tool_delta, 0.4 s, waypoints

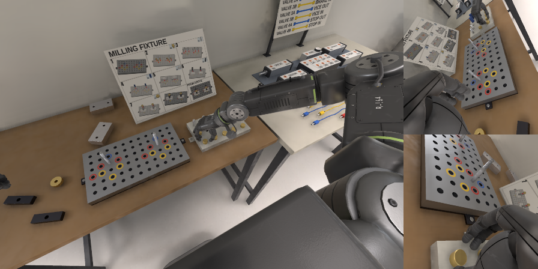R 14 535 394, 0 100 0, -98 0 22, 29, tips 12 19 104, 20 60 106, 5 60 105, -8 34 56, -18 33 50. L -470 372 109, 0 100 0, -62 0 -78, 81, tips 13 10 103, 18 -89 104, 3 -90 105, -11 -90 102, -24 -88 86. Base. Camera 582, 0 79 61, 100 0 0

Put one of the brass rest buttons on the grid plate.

R500500517t500500500i500500500m500500500r500500500l500500500 L500500500 B500500500
